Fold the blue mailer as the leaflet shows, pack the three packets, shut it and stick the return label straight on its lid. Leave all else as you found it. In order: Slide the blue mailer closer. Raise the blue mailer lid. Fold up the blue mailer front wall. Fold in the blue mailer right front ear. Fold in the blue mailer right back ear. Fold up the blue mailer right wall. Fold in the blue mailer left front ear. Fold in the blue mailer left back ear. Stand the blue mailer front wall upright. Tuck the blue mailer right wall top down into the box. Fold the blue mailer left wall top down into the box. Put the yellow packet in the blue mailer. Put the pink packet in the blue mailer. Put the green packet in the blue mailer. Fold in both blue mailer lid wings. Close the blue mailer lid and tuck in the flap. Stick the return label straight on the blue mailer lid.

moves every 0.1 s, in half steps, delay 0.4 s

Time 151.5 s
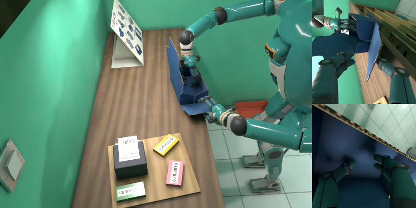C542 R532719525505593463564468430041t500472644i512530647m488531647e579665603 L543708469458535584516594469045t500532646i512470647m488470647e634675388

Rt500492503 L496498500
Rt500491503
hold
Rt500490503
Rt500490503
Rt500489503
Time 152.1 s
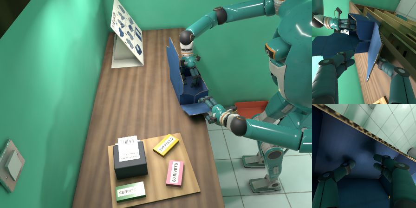C542 R532719525505593463564469430042t500472644i512530647m488531647e578665602 L542708469458535584516594469045t500532646i512470647m488470647e634676388

L498498504500498500500
Rt500488503 L499490514502496502500
L500472526508496505500
Rt500488502 L497450534515498507500t500500499
Rt500488502 L492440546521500510500
Rt500487502 L490444555523500512500t500499499e486530519
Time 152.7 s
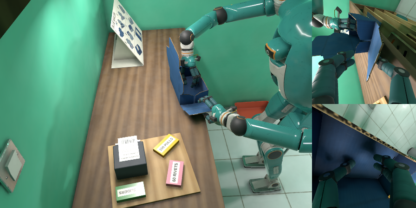C542 R532719525505593463564469430043t500471645i512530647m488531647e578665602 L542708469457535583516594469045t500532646i512470647m488470647e634675388

R502520500 L487456565523500512500
Rt500487502 L486470571521500512500t500498500
Rt500487502 L489492557525502514500t500498500
L494518524533506517500t500498500
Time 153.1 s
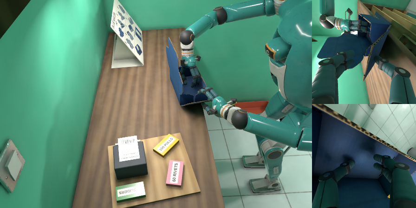C542 R532719524505593463564469429043t500470645i512530647m488531647e578665602 L542699476454524586512597479046t500533645i512470647m488470647e633678389

Rt500486502 L496542500529506514500
L492554495e518560556
L490550497500500500500e502520520
L492540497492500495500e496498498
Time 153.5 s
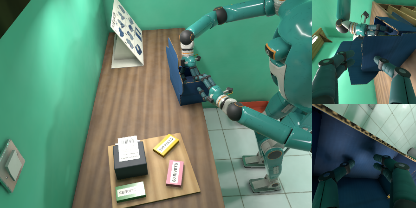C542 R532719524505593463564469430044t500470645i512530647m488531647e578665602 L540691490454504588502600496045t500532645i512470647m488470647e630690398

Rt500487501 L492522501483504491500t500502501e480466472
L489508507467508483500t500502501
L489502513455512480500
L491502515453512480500
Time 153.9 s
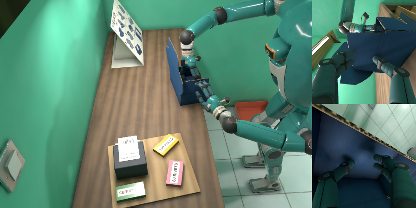C542 R532719524505593463564469430044t500469645i512530647m488531647e578665603 L539700490456490589496600509042t500529645i512470647m488470647e634705411

L491504515453512480500
L491508517451512482500
L491512517451512482500
Rt500488503 L493516517451514482500
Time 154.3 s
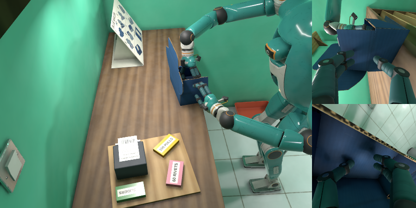C542 R532719524505593463564469430045t500469645i512530647m488531647e578665602 L538704491462515591506599486045t500531646i512469647m488470647e625691402

L495518518449514484500i500504500
Rt500489503 L496518520447514486500
L496518520447512488500i500505499e429444557
L497518518445510488500
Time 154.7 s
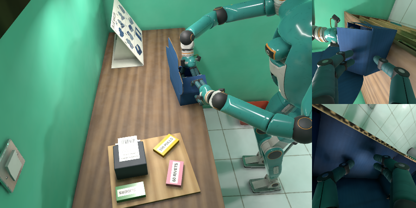C542 R532719524505593463564468430045t500469644i512530647m488531647e578665602 L537706494474550582515586452046t500532646i512467647m488470647e609669399

L497518518443506487500
L497520518441502487500
L497522516443500487500
L497522514443500489500
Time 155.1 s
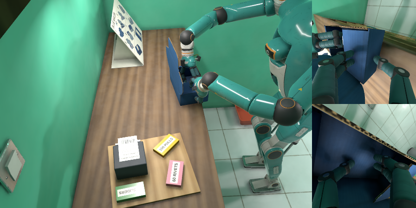C542 R532719524505593463564469430044t500470645i512530647m488531647e578665603 L536710497488580559517560422045t500532646i512469647m488469647e594656408

L497520508456500493500t500494500i500499501
L500514500478500496500
Rt500488502 L500514494t500495499i500503500m500504500
L500514494i500506499m500505499
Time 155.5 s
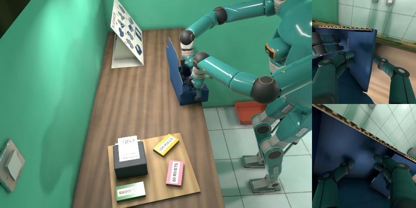C542 R532719524505593463564469430044t500470645i512530647m488531647e578665603 L536714499497598520518520404044t500532646i512471646m488469647e581648426

L500514494t500495498i500507499m500507499
L498514494
L498512494502500500500
L501506492506500500500t500497500i500503500m500503500
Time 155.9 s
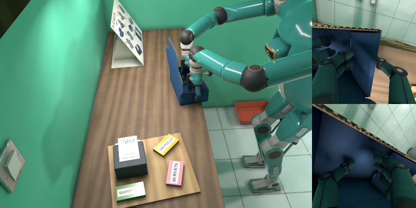C542 R532719524505593463564469430044t500470645i512530647m488531647e578665603 L536717499500600499518499402040t500527646i512470646m488470647e577647437

L501502492506500500500t500497500i500504500m500503500
L498500494506500500500t500497500m500504500
L498500494508500501500t500496499i500506499m500506499
L498498494512500501500t500495499i500507499m500507499
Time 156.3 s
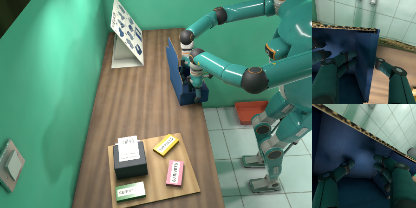C542 R532719524505593463564469430044t500470645i512530647m488531647e578665603 L536720497500600500518500402030t500523644i512476646m488475646e577648436

L498498494514500503500t500495499i500508499m500507499
L498498494510500503500t500495498i500508498m500508498
Lt500494499i500509498m500509498
Lt500493498i500510497m500510497
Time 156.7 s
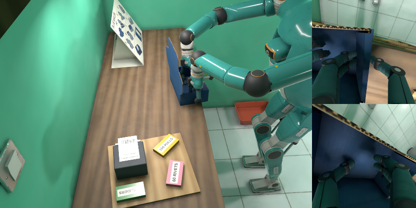C542 R532719524505593463564468430044t500470645i512530647m488531647e578665603 L537719496499600506518506402026t500519644i512477646m488476646e579649432

R498502500500500500500 L498502500t500493498i500511497m500510497
Lt500491497i500512497m500511497
Lt500490497m500512497
Rt500494500 Lt500489496i500513496
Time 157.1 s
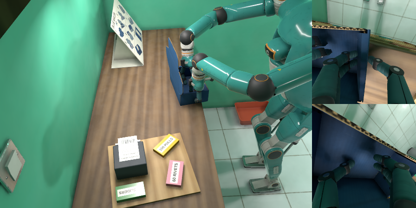C542 R532719524505593463564468430044t500470645i512530647m488531647e578665603 L537719496498599512518513402021t500516643i512478647m488478646e581650428

Rt500495500 Lt500488495m500513496
R500512502t500496500 L498502496504500500500i500514495
R502524502498502494500t500497500 L499500492512500503500t500487494m500514495
R504530502t500497501 L499498492516500503500
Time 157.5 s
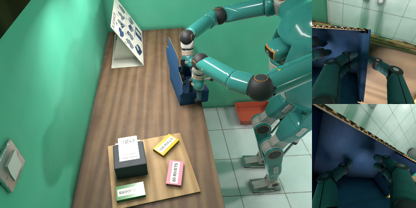C542 R532718524505593463564469430049t500465646i512530647m488531647e578665603 L537719496498599512518513402020t500516644i512480647m488480647e580650428

R506528500500502494500t500496501 Lt500486494i500516494m500515494
Rt500495502 Lt500485494i500517494m500517494
R508526501
Lt500484493i500517494m500516494
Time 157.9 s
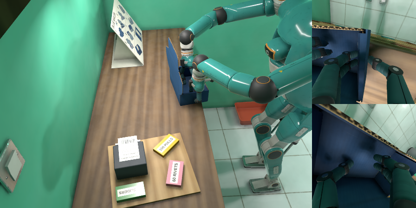C542 R531719525505593462564468430046t500468645i512530647m488531647e578665603 L537719496496598518518518403018t500515643i512480647m488480647e582650426

L498496500t500483492i500516494m500515494
Rt500493503 Lt500482492i500515494m500515495
Lt500481491i500514494m500514495
Lt500481491i500512495m500511496
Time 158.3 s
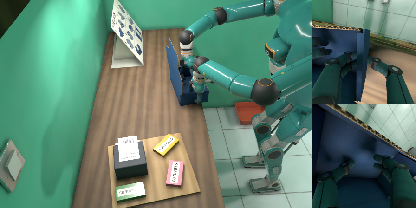C542 R531719525504593463564469429044t500470644i512530647m488531647e578665602 L537719495496598520518520404012t500513643i512484646m488484646e583651423

Lt500480490i500513495m500512495
Lt500479489m500513495
Lt500478488i500515494m500515494
Rt500492503 Li500516493
R510514499t500486502i500506500m500505500 L498496504498500500500t500477487m500516493
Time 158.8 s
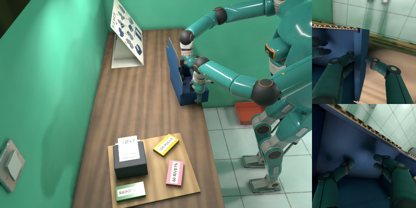C542 R531719525504593463564469429044t500470645i512530647m488531647e578665602 L537719495496598520518520404004t500510643i512489645m488489645e583651423

R514480499t500482502i500508500m500507500 L498498504488500497500
R518446503t500483501 L498502504478502496500
R512424503t500492500 L500506502472502494500
R514426501496502500500t500504499 L502506498474500494500
R518430501492502503500t500507499 L502506498
R522428500483502507500t500507499 L498506494496502500500
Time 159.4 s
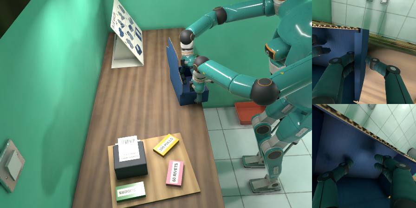C542 R533717525506593464563468429056t500461647i512534647m488534647e578665603 L537719495497599516518517403003t500510643i512490645m488489645e582651425

R529430492475502512500e520488552 L489506481498506500500
R530436478469504516500 L481506466498510500500
R528450452467504517500 L474506454498516500500
R524470428467504517500 L464506443500520500500
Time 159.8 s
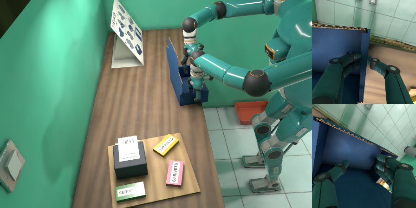C542 R536701525505592460563467430064t500457646i512538647m488537647e578659608 L536719495500600501518501402003t500510643i512490645m488490645e578648433

R517488413468504520500 L461506437500522500500
R509502408466506519500 L459506435498522500500
R503514408467506517500 L461506439498522500500
R497520409467504517500 L464506447498520500500e502496496
